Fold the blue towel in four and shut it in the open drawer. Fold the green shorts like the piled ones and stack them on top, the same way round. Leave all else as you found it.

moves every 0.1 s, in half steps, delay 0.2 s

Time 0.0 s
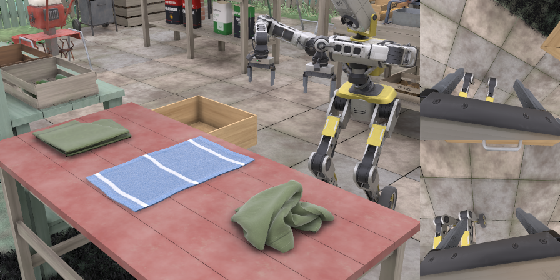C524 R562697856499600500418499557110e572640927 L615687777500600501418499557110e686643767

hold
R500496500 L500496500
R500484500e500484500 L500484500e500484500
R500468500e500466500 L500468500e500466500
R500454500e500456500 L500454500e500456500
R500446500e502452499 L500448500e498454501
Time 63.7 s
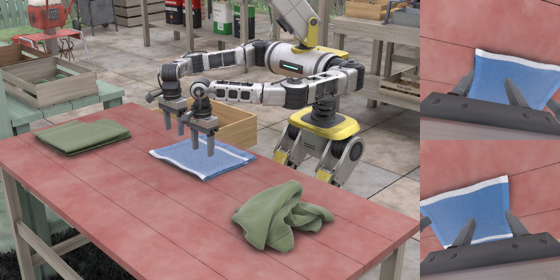C524 R468680680500600499436500577063e481640750 L493683639500600500435500576064e564634630

R552472548e491478549 L524462511502500499497e519472485
R552478548e494478546 L523466510e517486486
R547484542e497474541 L520472509e516492487
R527492524e499480527 L513486507
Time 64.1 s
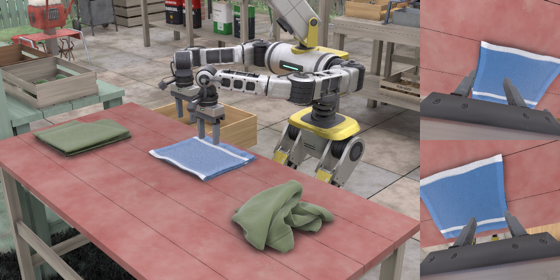C524 R479674690499600499436500577062e479636760 L498675641500600500435500576061e568629627

R509498508
hold
R500500500502500499500
R500500500
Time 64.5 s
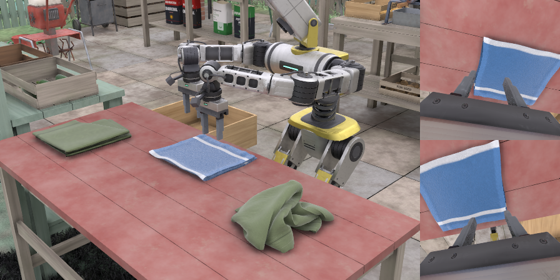C524 R483673693500600499436500577062e479634764 L500673642500600500435500576061e569629626

hold
R500500497 L500500497
R500500497 B501500498
R500500497 L502500499 B501500496
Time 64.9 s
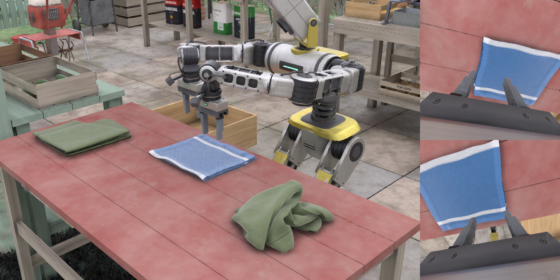C524 R483673693500600500436500577062e479634763 L500673642500600500435500576061e569629626

R500500497 L503500497 B500500495
R502500493500498500500 L505500496500498500500 B500500493
R504500492 L507500492 B500500492
R502502490500498500500 L508502491500498500500 B500500491
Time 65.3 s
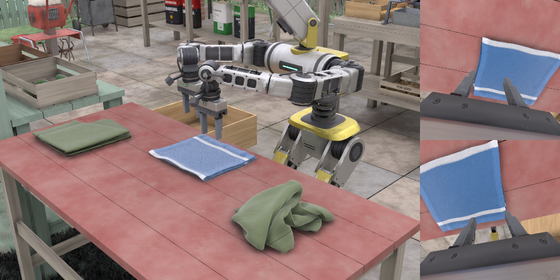C524 R483673694500600500436500577062e479634764 L499673642500600500436500577061e568629625

R503500487500496500500 L510500490500496500500 B500500490
R506500485 L511500488500496500500 B500500488
R506500485500496500500 L511500486500496500500 B500500486
R506500482500496500500 L515500483500496500500 B500500485
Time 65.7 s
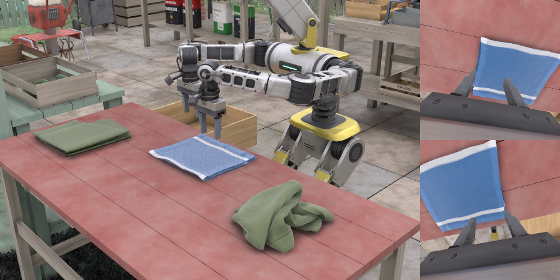C524 R482673694500600500437500578062e480633765 L498673643500600500437500577061e566629624

R506500479500494500500 L517500483500494500500 B500500485
R507500477500494500500 L518502481500494500500 B500500484
R508500475500494500500 L519500479500494500500 B500500482
R508500475500494500500 L521500478500494500500 B500500481
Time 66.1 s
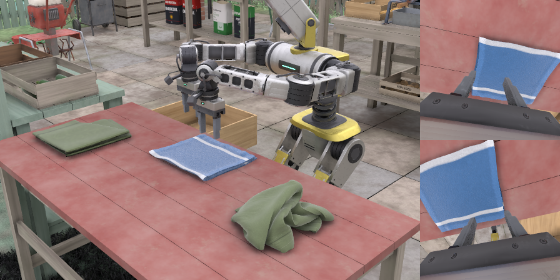C524 R482673695500600500438500578062e482633766 L497673644500600500437500578061e565630622

R509500472498492501500 L522500477500494500500e525492480 B500500480
R510500471498492501500 L523500474500492500500e526496479 B500500480
R512500470499492498500 L523500474500492500500e525498480 B500500479
R511502466499492498500 L524502473500492500500e526502479 B500500478
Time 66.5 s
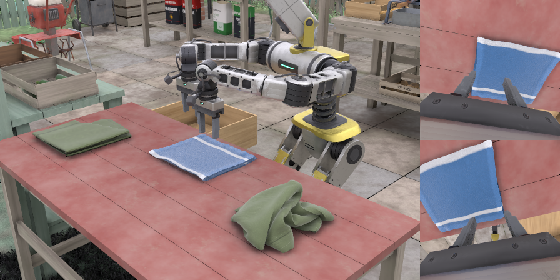C524 R481673696500600500438500579062e485633767 L497673645500600500438500578061e563629620

R511500466500492500500 L526500471500492500500 B500500477
R511500466500492500500 L527500470499492498500 B500500477
R511500466500492500500 L527500470499490498500 B500500477
R512500464500490500500 L529500469500490500500 B500500477
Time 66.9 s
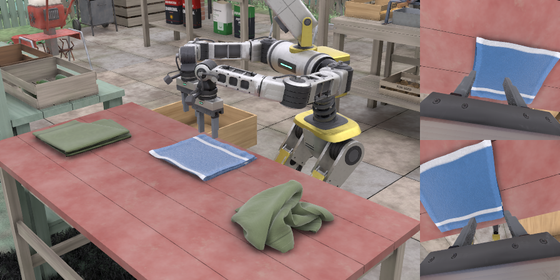C524 R481673697501600500439501579062e488633768 L496673645500600500439500579061e561630617

R514500463500490500500 L530500468502490499500 B500500476
R513500462498490501500 L529500469502492499500 B500500476
R511500463498492501500 L529500469500492500500 B500500476
R511500463500492500500 L530500468500490500500 B500500476
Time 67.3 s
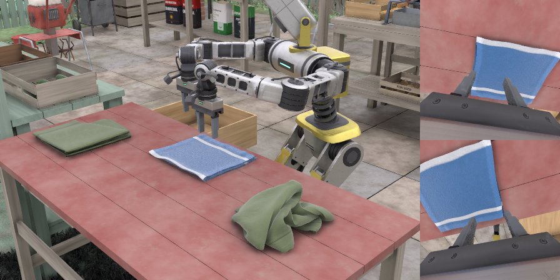C524 R481673697500600499439501579062e492632767 L496673645500600500439500579061e560630615

R513500462500490500500 L529500466500490500500 B500500476
R513500462500490500500 L528500467500490500500 B500500476
R513500462500490500500 L529500469500490500500 B500500476
R514500463500490500500 L529500469500490500500 B500500476
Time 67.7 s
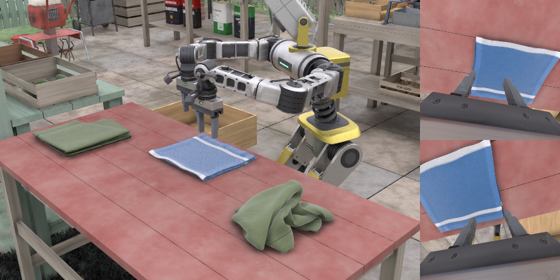C524 R481673697500600500439501579062e496632767 L496673645500600500439500579061e558631612

R512500464500490500500 L529500469500492500500 B500500477
R511500463498492501500e509490470 L529500469500492500500 B500500478
R511500463498492501500 L528500467500490500500 B500500479
R512500464500490500500 L529500469500490500500 B500500479
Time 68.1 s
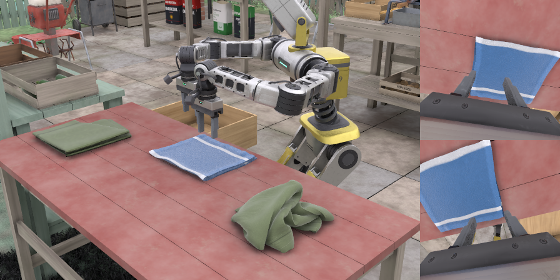C524 R481673697500600499439501579062e501631766 L496673645500600500439500579061e557632610

R511500466500490500500 L527500470500492500500 B500500480
R509500467500492500500 L524500473500492500500 B500500481
R510500468500492500500 L524500473500492497500 B500500482
R512500470500492500500 L524500473500492497500 B500500482
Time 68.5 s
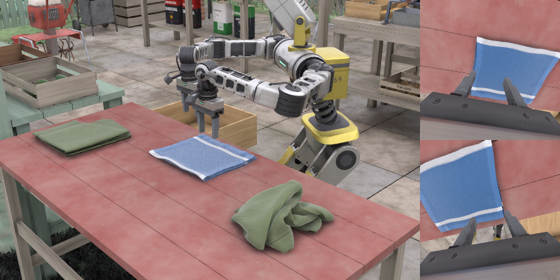C524 R481673697500600500438501579062e505630764 L496673645499600500438500579061e557633608

R510498471500494500500 L524500476500492500500 B500500483
R509498472498494501500 L521500478500494500500 B500500485
R509500472498494501500 L520500476500494500500 B500500486
R508502475500494500500 L519500479500494500500 B500500487
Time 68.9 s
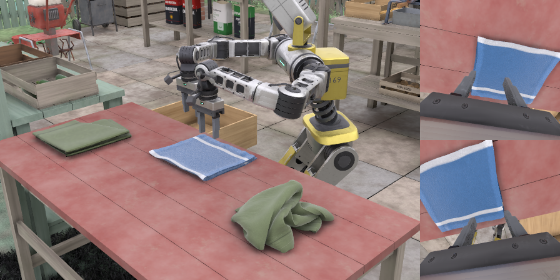C524 R482673696500600499438501579062e508630762 L497673644500600500438500578061e557633607

R508500478500494500500 L518500481500494500500 B500500489
R506500479500494500500 L516500482500494500500 B500500490
R505500481500496500500 L515500483 B500500491
R505500483500496500500 L513500487500496500500 B500500493
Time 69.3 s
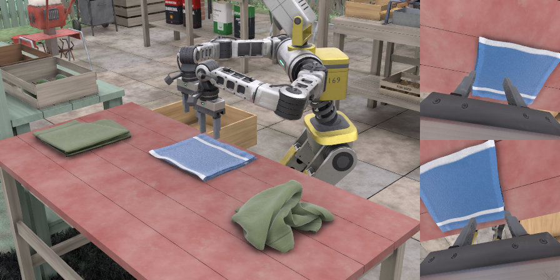C524 R482673695500600499437501578062e511630760 L498673643500600500437500578061e557634606

R504500486500496500500 L510500490500496500500 B500500494
R506500488 L508500491 B500500495
R504500492500498500500 L508500491500498500500
R502500493 L507500492 B500500499
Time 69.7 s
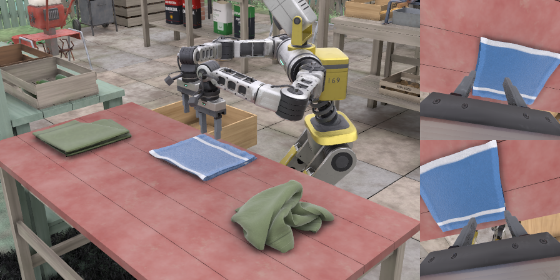C524 R482673694500600500437501578062e513630758 L498673643500600500437500577061e558634606

R502500493500498500500 L503500495500498500500
R502500496 L503500497
R500500497
L502500499
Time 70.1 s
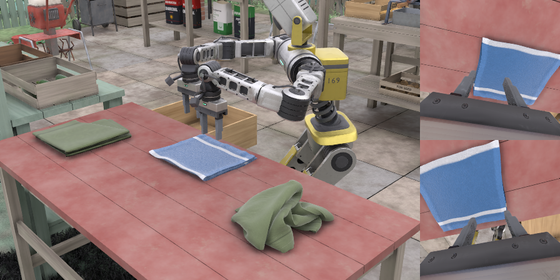C524 R483673693500600500436501577062e514630757 L499673642500600500436500577061e559634605

hold
hold
hold
R516500497500500500497 L481500505
R535502495 L463502512500500500497
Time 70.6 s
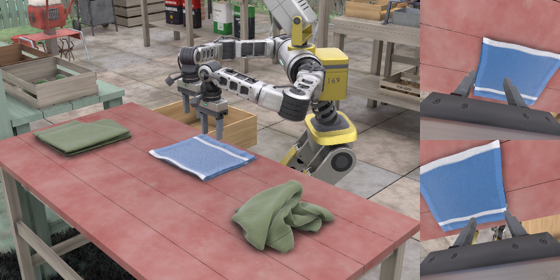C524 R483673693500600500436501577062e514629757 L500673642500600500436500577061e560634605

R542506495 L456504515
R543506493 L454506516
R544508490 L453508518
R542512492 L454510516
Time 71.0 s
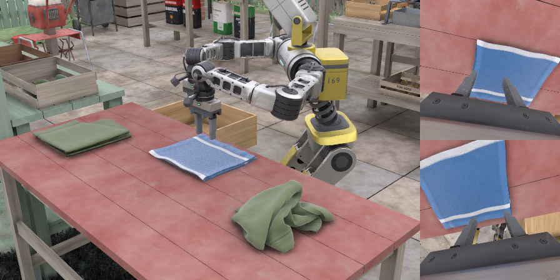C524 R490674691500600500436500577059e513631759 L492673644500600500436500577058e551634609

R539516491 L457514517
R537518488500500500497 L460516517
R533520486 L463518517
R528522487 L467520516
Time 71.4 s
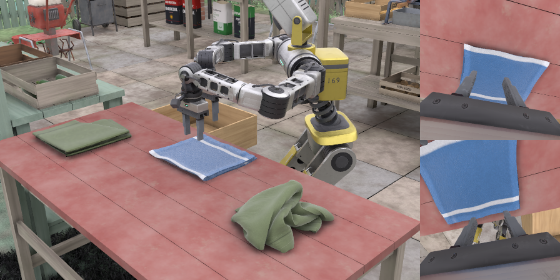C524 R499677689500600499436500577056e513633759 L482676648500600500436500577058e543635614

R524528486 L474524516
R520536484 L480530516
R517542483e505512483 L483540517
R513544487 L487548516e488510510
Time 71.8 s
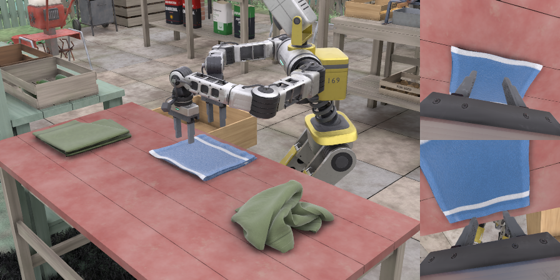C524 R505682686500600499436500577056e513637757 L475681652500600500436500577058e537637618

R508544491 L492550512
R503544495500500500500 L495546507
R502542499 L500546503
R500538500 L500542500
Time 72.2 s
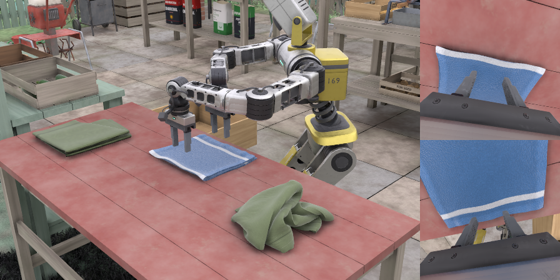C524 R507692683500600499436500577056e514641755 L473691655500600500436500577058e536640620

R498534501 L500536500
R500530500 L500532500
R500518500 L500520500
hold
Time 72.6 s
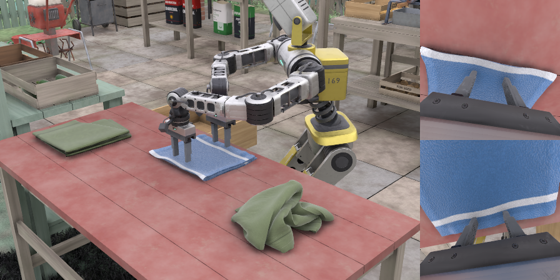C524 R507700683500600500436500577056e515645755 L473700655500600500436500577058e536643620

L500498500500500500497
hold
hold
hold
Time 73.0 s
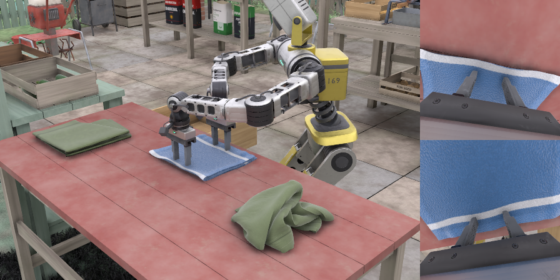C524 R507702683500600500436500577056e515646755 L473702655500600500436500577055e536644620

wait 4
L500502500
R500504500 L501504502
L501506502
R500504500 L500506500
R500504500 L500508500
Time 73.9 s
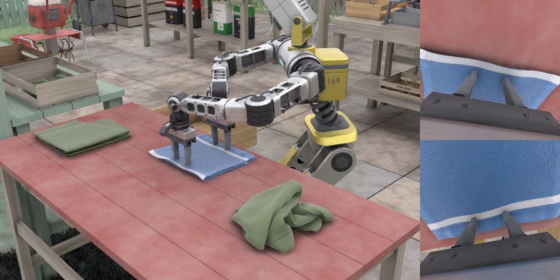C524 R507702683500600500436500577056e515646755 L473702655500600500436500577055e536644620

R500504500 L500508500
L500508500
R500504500
hold
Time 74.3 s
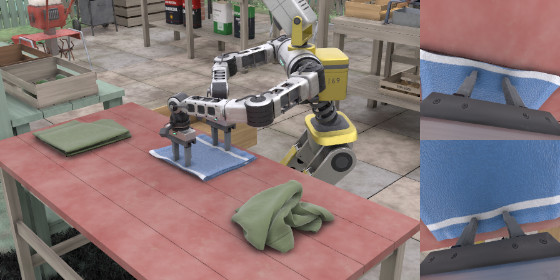C524 R507703683500600499436500577056e515646755 L473703655500600500436500577055e536644620

R500504500 L500508500
R500504500500500500495 L500508500500500500496
hold
L502508499
R500506500
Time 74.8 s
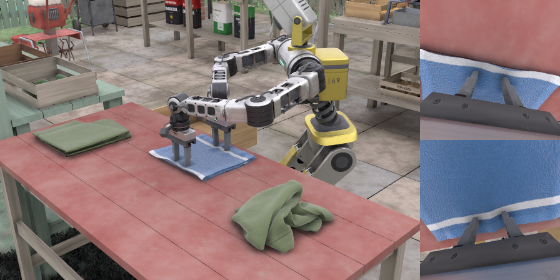C524 R507703683500600499436500577051e515646755 L473703655499600500436500577051e536644620

R500506500502500499496 L502508499499500498496
hold
hold
hold
R500504500500500500496 L502508499502500499495
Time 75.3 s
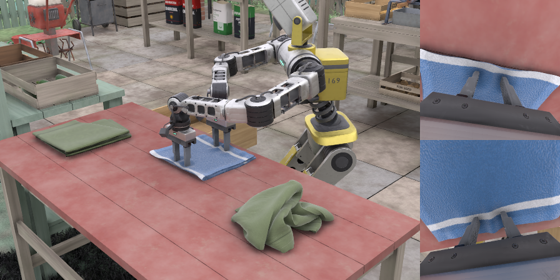C524 R507703683500600500436500577047e515646755 L473703655500600500436500577047e536644620

R500506500
L502506499
L502506499499500498500
R500504500500500500495 L502508499499500498496
hold
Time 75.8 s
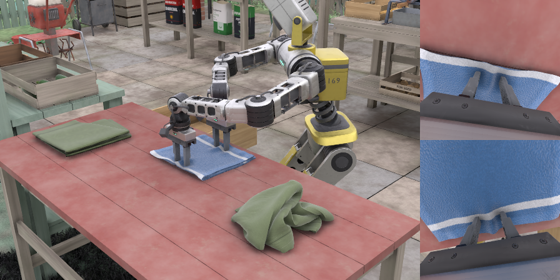C524 R507703683499600500436500577043e515646755 L473703655500600500436499577043e536644620

R500506500
L502506499
R500506500499500498496 L502506499500500500496
hold
hold
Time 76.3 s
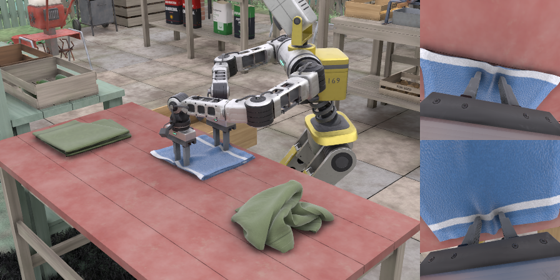C524 R507703683499600500436500577035e515646755 L473703655500600500436500577035e536644620

hold
R500506500502500499496 L502508499500500497495
hold
hold
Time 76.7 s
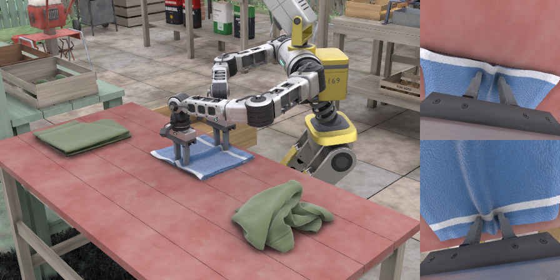C524 R507703683500600500436500577031e515646755 L473703655500600500436500577031e536644620

hold
R500506500500500500495 L499506498500500500496
hold
hold
L502508499
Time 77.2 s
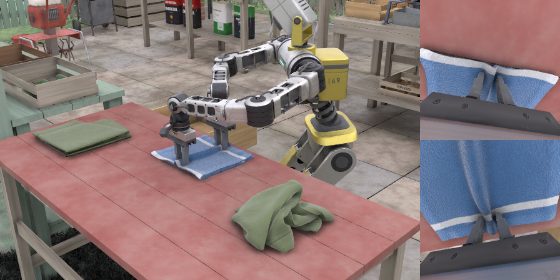C524 R507703683500600500436500577027e515646755 L473703655500600500436500577027e536644620

R500506500500500500496 L502508499499500498496
hold
hold
L500506497500500500500
R500506500502500499495 L500508497500500500495
